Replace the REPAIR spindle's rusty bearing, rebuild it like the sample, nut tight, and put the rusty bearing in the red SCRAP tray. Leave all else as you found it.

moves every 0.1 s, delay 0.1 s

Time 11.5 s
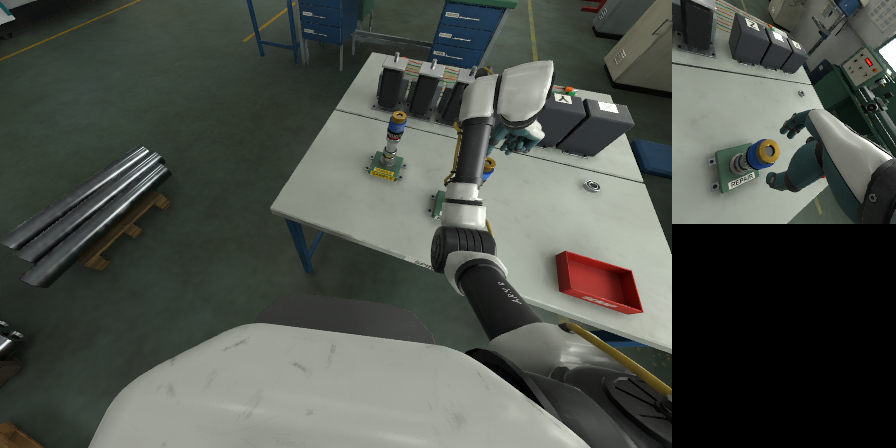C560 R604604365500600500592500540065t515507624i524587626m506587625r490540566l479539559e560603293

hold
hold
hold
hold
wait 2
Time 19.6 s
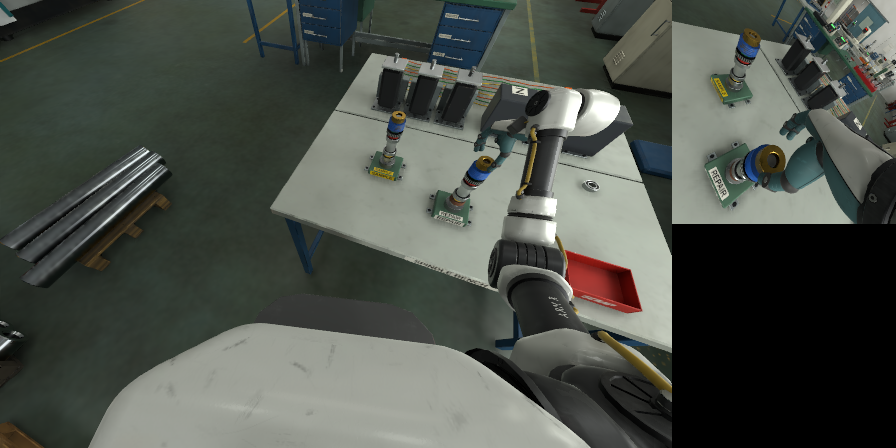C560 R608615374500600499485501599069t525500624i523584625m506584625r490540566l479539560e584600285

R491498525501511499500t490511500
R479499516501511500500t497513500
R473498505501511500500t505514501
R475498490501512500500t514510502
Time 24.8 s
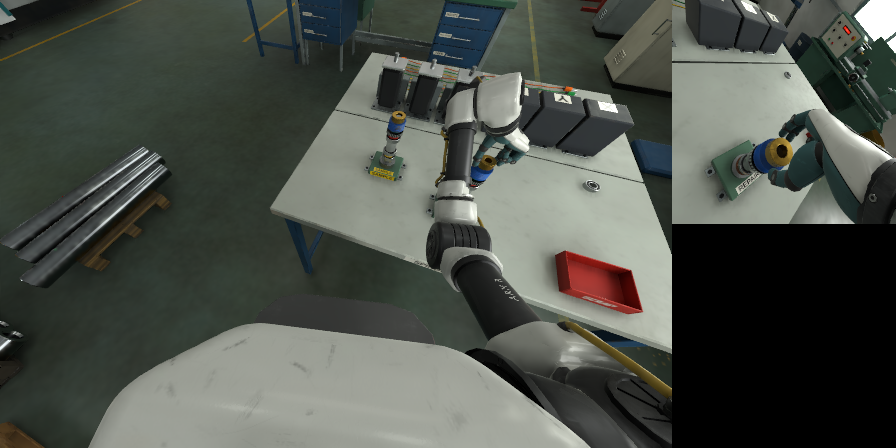C560 R606614366500600500599500514052t515513624i523580626m506580625r490540566l479539560e557602295

hold
hold
R499498500t500506500i500494500m500494500
R500498500t500512500i500488500m500488500
Rt500512500
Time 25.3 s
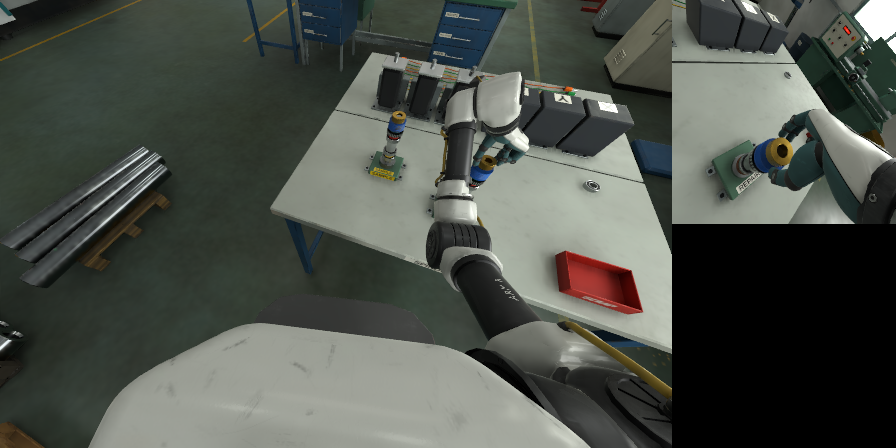C560 R605613367500600500599500515046t515516624i523577626m506577625r490540566l479539560e557602295

R499498499500497500500t501505499i500498499m500498499r500500499
R498498499500481500500t502516496i499496498m500496497r500500497l500500498
R498498499500462500500t502526493i499490497m499491496l501500497
R499497499501452500500t502526493i499488497m499488496r500500497
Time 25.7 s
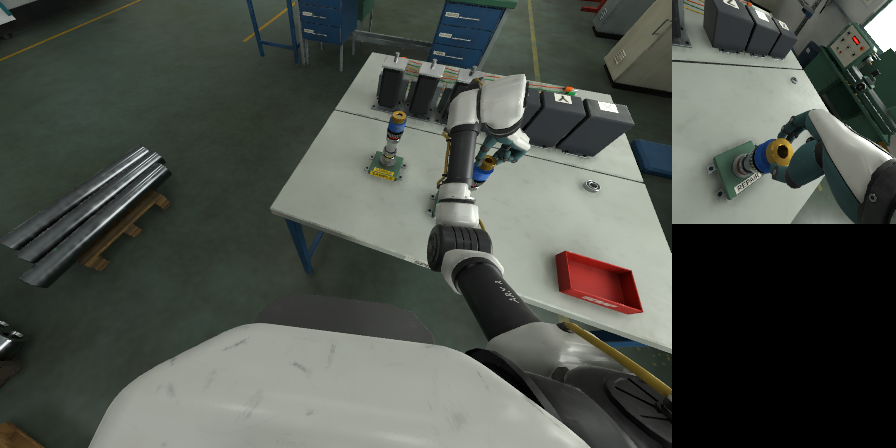C560 R606614367500600499595500530037t515521624i523573625m506574625r490540564l479539559e558603294

R500496499501451500500t502526493i499485497m500486496r500500497l501501497
R499493499501464500500t502527492m500485496r500500497
R499491499500478500500m500486496r500500497l500500498
R498493500500490500500i498487497r500500497l500500498
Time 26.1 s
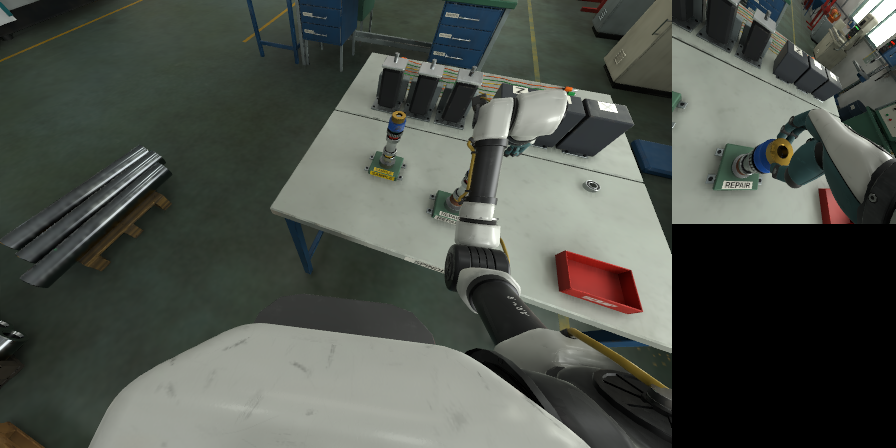C560 R605613367500600500564500577036t515522624i524571625m506573625r490540561l479540555e567609286

hold
R498497499r500501497l500501498
hold
hold
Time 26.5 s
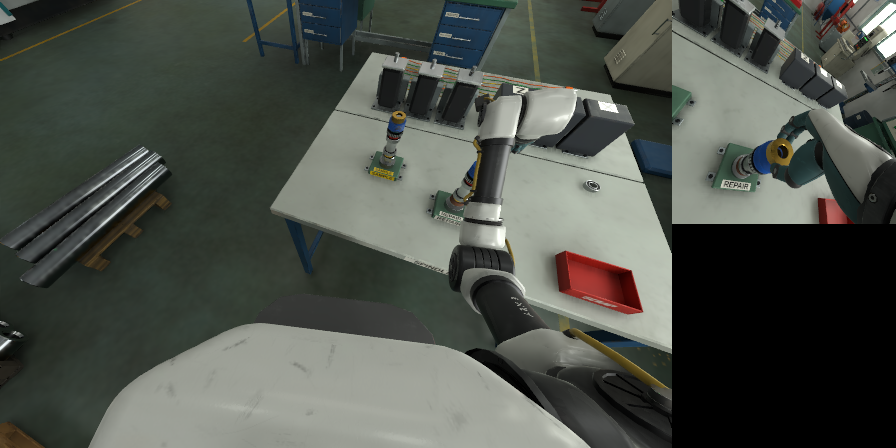C560 R605612367500600500559500580036t515522624i524572625m506573625r491540558l479540553e569608285

R500491499r499501499l500501499
R501484498
R506477495
R514478489500501500500r500501499l500501499
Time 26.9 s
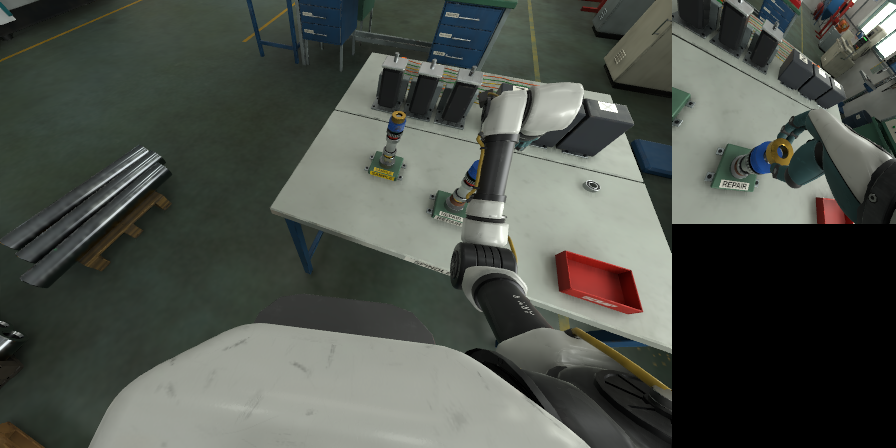C560 R606608367500600500560500580036t515522624i524572625m506573625r490541557l478541552e569607286

R527489481
R537505475500502500500
R540521473500502500500
R538530475500503500500
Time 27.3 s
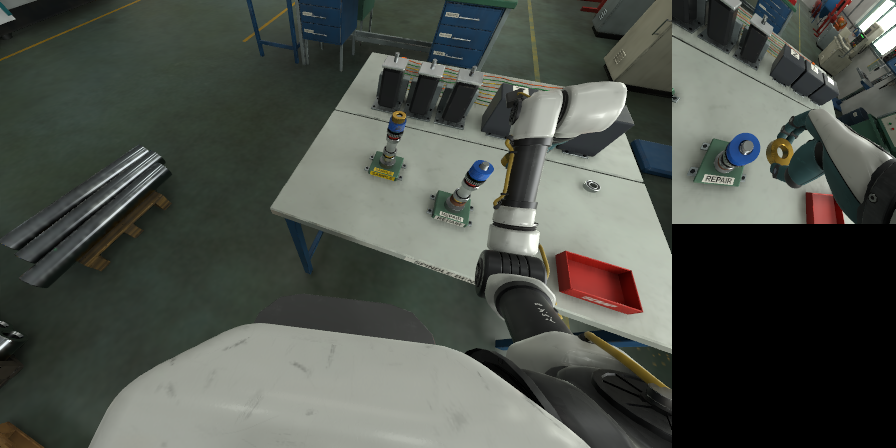C560 R618607359500600500561500579036t515522624i524572625m506573625r490542556l478542551e580606281

R531540479
R525545483501502499500
R521549485501502499500
R520549485500502500500
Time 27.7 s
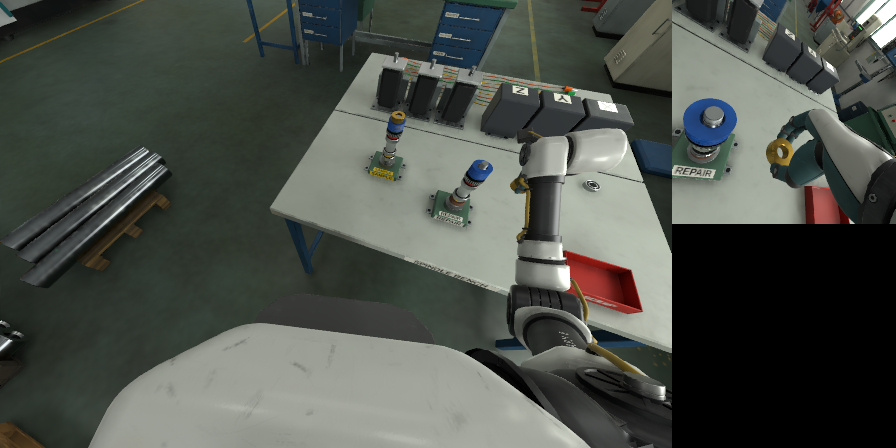C560 R630624352500600500563500577036t515522624i524572625m506573625r490542556l478542551e591609265

R520549486500502500500
R520550486
R516550488500502500500
R513549490
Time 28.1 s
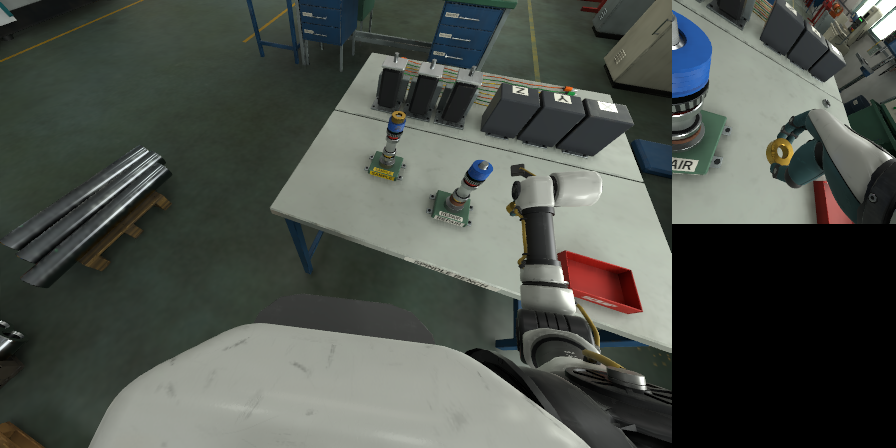C560 R638645347500600500565500576036t515522624i524572625m506573625r490542556l478542551e593612255

R508547493
R504543495
R501534498
R499523500
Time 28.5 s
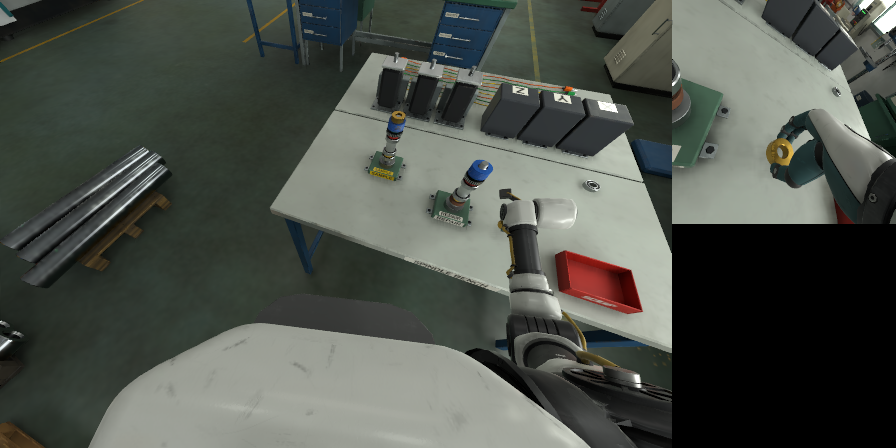C560 R642664344499600499566501575036t515522624i524572625m506573625r490542556l478542551e590615253

R499514500
R498510499t502521495i498490498m500490497r500501500
R499505499t501507499i499497499m500496499
Rt500499500i500501500m500501500r500499500
